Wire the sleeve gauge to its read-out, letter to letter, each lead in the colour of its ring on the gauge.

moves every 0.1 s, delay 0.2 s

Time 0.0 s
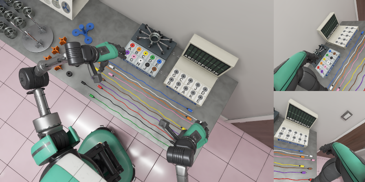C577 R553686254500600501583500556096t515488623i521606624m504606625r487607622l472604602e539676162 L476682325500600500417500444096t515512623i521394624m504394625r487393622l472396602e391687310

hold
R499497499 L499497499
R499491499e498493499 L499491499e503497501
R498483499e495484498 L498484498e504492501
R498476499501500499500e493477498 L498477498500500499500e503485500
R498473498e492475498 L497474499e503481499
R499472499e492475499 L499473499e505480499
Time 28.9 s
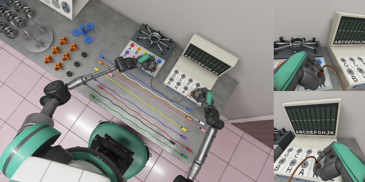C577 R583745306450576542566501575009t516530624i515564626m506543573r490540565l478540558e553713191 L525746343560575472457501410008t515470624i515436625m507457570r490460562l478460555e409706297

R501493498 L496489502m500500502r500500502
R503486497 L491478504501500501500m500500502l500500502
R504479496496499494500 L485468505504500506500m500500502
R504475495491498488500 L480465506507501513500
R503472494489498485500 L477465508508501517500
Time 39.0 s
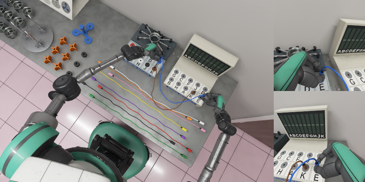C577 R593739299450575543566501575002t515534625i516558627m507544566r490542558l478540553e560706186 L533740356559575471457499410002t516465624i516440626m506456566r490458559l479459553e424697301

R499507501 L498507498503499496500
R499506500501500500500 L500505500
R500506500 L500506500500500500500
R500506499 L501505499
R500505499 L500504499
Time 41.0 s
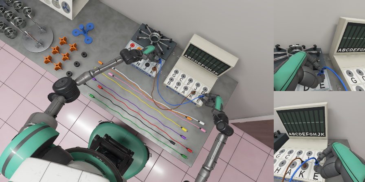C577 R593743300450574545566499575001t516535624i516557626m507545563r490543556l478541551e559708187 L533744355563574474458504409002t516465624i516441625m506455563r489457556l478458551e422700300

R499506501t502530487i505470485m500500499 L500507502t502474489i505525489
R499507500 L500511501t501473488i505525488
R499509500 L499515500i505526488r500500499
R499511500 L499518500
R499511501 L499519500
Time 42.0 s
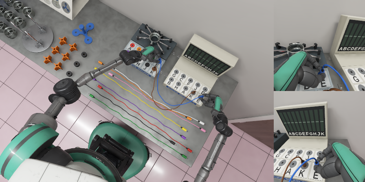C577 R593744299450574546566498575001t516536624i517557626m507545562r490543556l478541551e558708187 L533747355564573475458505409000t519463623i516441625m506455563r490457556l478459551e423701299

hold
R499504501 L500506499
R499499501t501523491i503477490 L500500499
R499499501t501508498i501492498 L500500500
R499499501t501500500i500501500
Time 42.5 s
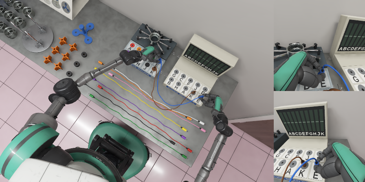C577 R593744299450574545566499575001t515536624i517558626m507545562r490543556l478541551e558708187 L533747355563573475458505409000t518463623i516441625m506455563r490457556l478459551e423701299

Rt500499500i499501500 L499500499
Rt500498499i499501499
Rt500498499i499501499
Rt500495499i499506499m500500502r500499501l500499501
Rt500495500r500498504l501498503 Lt501481493i504520492m500500499
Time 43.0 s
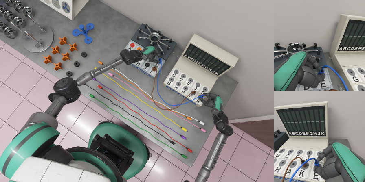C577 R593744300450574544566500575005t515533624i517560626m507545562r490543556l478541551e559708186 L533747355562574474458504409000t517463624i516441625m506455563r490457556l478459551e423701299

Rt500498501i499503500m500498507r500499504l501498505 Lt501479492i504522491
Rm499498508r500499507l501499503 Lt502476490i504524489
Rl500500502 Lt501479491i501522490
Rt500501500m500501504r500499505l500500502 Lt501481492i502520491
Rm500500502r500500502 Lt501484494i502517493
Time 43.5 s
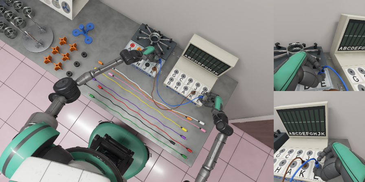C577 R593744300450574544566499575010t515529625i515565626m506543570r490541562l479539555e559708187 L533747355562574474458504409000t518463624i517441625m507455562r490457556l478459551e422701299

Ri500499500m500500502r500500502 Lt500487496i499514495
Rm500500502l501500502 Lt500484494i499517493
R500499499 Lt501488496i500512496
R499495500498500499500
R499491500496500497500l500500501 Lt502487495i502514495
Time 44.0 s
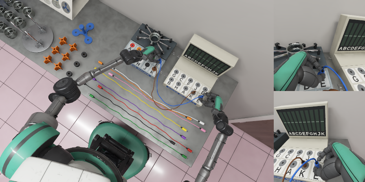C577 R593744300450574545566499575009t515530625i515564626m506543574r490540566l479539558e559708186 L533746355562574474458504409001t517464624i516441625m507455562r490457556l478459551e422701299

R500492501 Lt502488496i502513496
hold
Lt502487495i502514495
Rt500504500i500496500 Lt503484494i503517493
Rt500506500i501493500 Lt503481493i504520492
Rt500506500 Lt503479491i504522491
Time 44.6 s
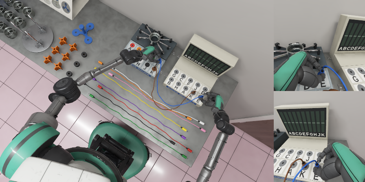C577 R593742300452577542566500575009t515530625i515564626m507544574r490540566l478539559e560707186 L533747355562574474458504409001t518464624i516440626m507455562r490457556l478459551e422701299

Rt500502499i500497499 Lt503476490i504524490
Rt500509497i501491497m500500499r500500499l501500499 Lt502483494i501517493
Rm500500497r500500497l501500498 Lt502489496i501512496
Rl501500497 Lt503486495i503515495
R500501500t501507498i501493498m500500497r500500497 Lt503483493i503518493
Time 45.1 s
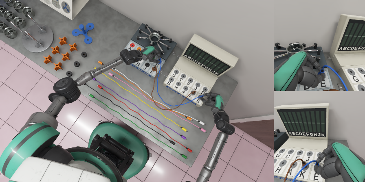C577 R593741300452577542566500575000t515536624i516556625m507544574r490540566l479539559e560707186 L533747355562574474458504409000t518463624i516441625m507455562r490457556l478459551e422701299

R500503500t501508498i501492498m500500497r500500497l500500498 Lt503480492i504521491
R500503500t501509497m500500497r500500497l500500498 Lt502488496i502514495
Rt501510497i502491497m500500497r500500497l501501498 Lt502489496i501513495
R499503500499500500500
Rt500511497m500500497r500501497l500501498 Li500513496
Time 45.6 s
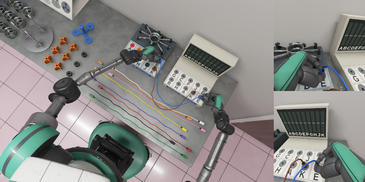C577 R593742300452577542566500575000t516537624i516554625m507544569r490540562l479539555e560707187 L532747355562574474458504409001t520463624i519441626m507455562r490457556l478459551e422701299

Lt503485495i502515495
R500503500t500510497m500500497r500501497l500500498 Lt503481493i503519493
R500506500t500509497i501493497m500500497l500501498 Lt503479492i504522491
R500509499t500507498i500494498m500501498r500501499l500501499 Lt504477490i505525489
R500513498t499506498i500495498m500501500l500501500 Lt504475488i505527487
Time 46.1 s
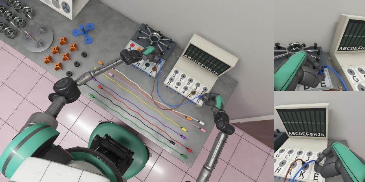C577 R593742300452577542566500575000t516537624i517554625m507544565r490541558l479540552e560707187 L533747355562574474458504409000t518463624i516440626m507455562r490457556l478459551e423701299

R499516498l500500501
R499519498m500500502r500501501
R498522497t498507498i501494498
R498520498l501500501
R498521498m500499501r500499501
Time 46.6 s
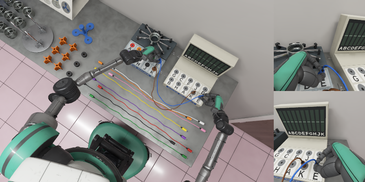C577 R594743300452576543566499575000t518537624i517554625m507545565r490542558l478541552e559707187 L532747355562574474458504409000t519462623i517440626m507455562r490457556l478459551e423701299

R498521498m500499502l501499502
Rr500499502
hold
Rm500500501
R497519498 Lt503478491i504526489
R497509498 Lt503481492i503523490
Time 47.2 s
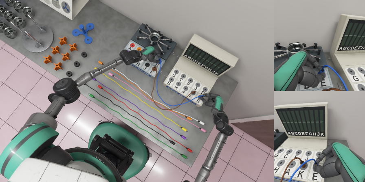C577 R594744300452576544566498575000t520537624i518554625m507544567r490541560l479540554e559708187 L532747355562574474458504409000t519462623i517440626m507455562r490457556l478459551e423701299

R497499498 Lt503483493i503520492
R498496499 L501499501t503484494i503518493
R499496499 L500497500t502488496i501515495
Rt500506498i501491497m500500499 Lt501490497i501512496
R499497499t500507498r499500499l500501499 Lt501492497i501510497
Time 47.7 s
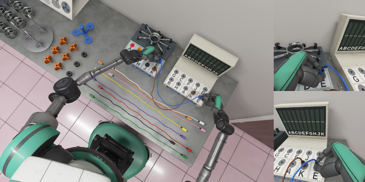C577 R593743299452577542566501575000t516539624i517556625m507544568r490541560l479540554e560707186 L533747355562574474458504409000t519463624i516441625m507455562r490457556l478459551e422701299

Rt500503499i500494498m500500501r499500500l500500501 Lt501497499i501503499
Rt500496500i499502499m500501503r500499503l500499503 Lt501500500i501500500
Rt500490501i499507500m500500504r500499505l500499504 Lt500501500i500499500
Rt500490501i499508500m500501504r500499505l500500503 Lt501501500i500499500
Rr500500502l500500502 Lt500502500i499498500
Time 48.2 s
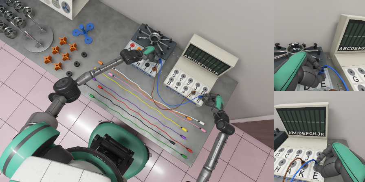C577 R593742299452577542566501575000t515537624i516558625m507544570r490540563l478539557e560707186 L533746355562574474458504409003t519465624i516438626m507455562r490457556l478459551e422701299

Rm499500502r500500502 Lt501503500i500498500
hold
Rm500499501l501500501 L500500500t499503500m500500502r500501502l500501501
Rm500499501 Lt497502500m500501507r500502506l501502505
Lm500501505r500501505l500501504
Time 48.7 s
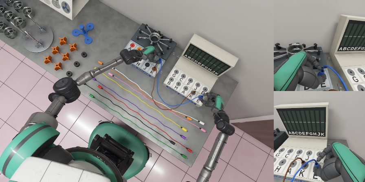C577 R593742299452577542566501575009t515530624i515564625m506544573r490540566l478539559e560707186 L533746355562574474458504409007t519468624i516436626m507455562r490457556l478459551e422701299

Lt497501500m500501507r500501503l501501503
Lm500500505r500500502l501500502
Li499501499m500500505r500500502l501500502
Lr500500502
R500499500 L499498500m500500502r500500502l500500502
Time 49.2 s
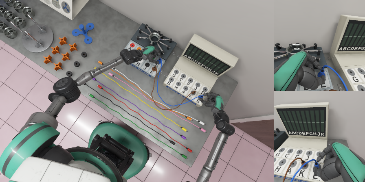C577 R593742299452577541566501575009t515529624i515564625m506543574r490540566l479539559e560707186 L533746355562574474458504409008t516469624i516436626m507456572r490459562l478460556e422701299

R501493499 L496490501r500500502
R503485497499500499500e507492495 L492481502501500501500r500500502l500500502
R504477494496499494500 L488471503504501506500
R504472493492499489500 L484466502507501513500r500501501
R504471492489498486500 L480464501509501516500r500501501l501501501
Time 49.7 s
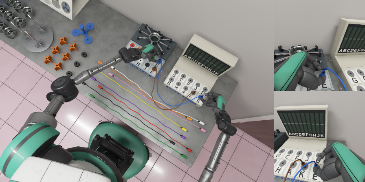C577 R594738298453578541566501575009t515529624i515564625m506543574r490540566l479539559e561706185 L531741356561575475458504409008t516470624i515437625m507456574r490459565l478460559e420700300

R504471491489498485500 L477468500509501517500
R504472489489499485500 L474472499509502518500e485478511
R503474487489499485500 L471475498509502518500e485478510
R501476484488498485500 L468480496509501517500e483481508
R499479482488498485500 L467484495509501517500
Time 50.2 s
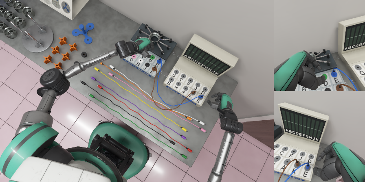C577 R597725293474593524564498577009t515529624i515564625m506543574r490540566l479539559e567697183 L518726357537592487455506411008t515470624i515437625m507456574r490460566l479461560e412691306

R498484478489498485500 L465489494509502518500
R496491476489498485500 L464493494509502518500
R494501475488498485500 L463499493509502518500
R492510476488499485500 L464503492509502518500
R492517479489499485500 L464508492509501518500
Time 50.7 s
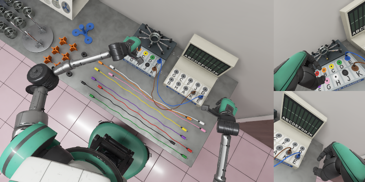C577 R597717281500600504561496579009t515529624i515564625m506543574r490540566l479539559e570690178 L500719355508600503451506413008t515470624i515437625m507456574r490460566l479461560e403683309

R492521482489498486500 L465511493509501517500
R492524486488498486500 L467516492509501517500
R492526488488499485500 L469520492508501518500
R493528491489499485500 L471524492508501518500
R494529492489498485500 L474527493509501517500
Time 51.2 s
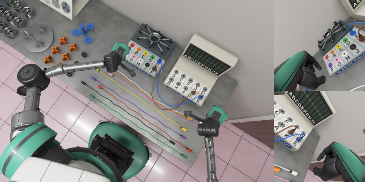C577 R595726271527595485558497581009t515529624i515564625m506543574r490540566l479539559e570690173 L481724351478596519448505415008t515470624i515437625m507456574r490460566l479461560e394681308

R494529494489498485500 L478531493509501517500
R495530496489498485500 L481534494509501518500e506508499
R496529498489499485500 L487536495509501518500
R497528498488499485500 L492534497510501517500
R497523500488498485500e493510517 L497530497509502517500
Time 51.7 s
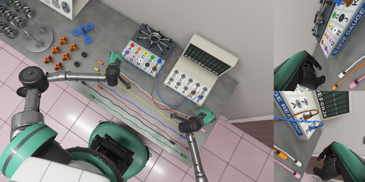C577 R593741267551580469555497583009t515529624i515564625m506543574r490540566l479539559e567696176 L468739349451580534445502416008t515470624i515437625m507456574r490460566l479461560e393685306

R498518500489498486500 L499523498509501516500
R499509500494499491500 L500513499506501510500
L500505499
R500500500500500499500
hold
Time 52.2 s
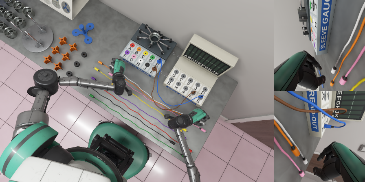C577 R592749267567562458553499585009t515529624i515564625m506543574r490540566l479539559e564702184 L466750348435561545443500418008t515470624i515437625m507456574r490460566l479461560e403691305

hold
R499511500500497501500 L500512500
R497523500500495501500 L500524499
R498526499500496501500 L500527499
R499520500 L500520499
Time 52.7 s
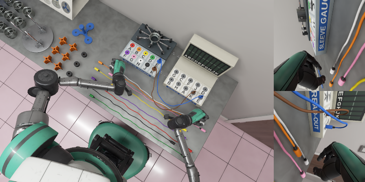C577 R592752267568562460551500586009t515529624i515564625m506543574r490540566l479539559e563702183 L465753348435561545443500418008t515470624i515437625m507456574r490460566l479461560e403692305

R500513500 L500513500
R500509500 L500509500
R500505499 L500505500
R500503500
R499501500 L500501500
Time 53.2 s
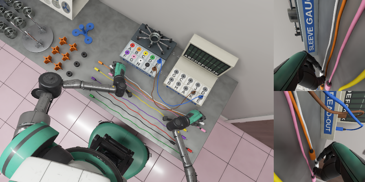C577 R592761267568562462549500587009t515529624i515564625m506543574r490540566l479539559e562705183 L466761348435561545443500418008t515470624i515437625m507456574r490460566l479461560e405696303

Rt500501500
L500501500t501501500
Rt500503500i500498500 Lt501499500i500502500
Rt500505500i500496500 Lt501496500i500504500
Rt500505500i500495500
Rt500505500i500495500 Li501504500
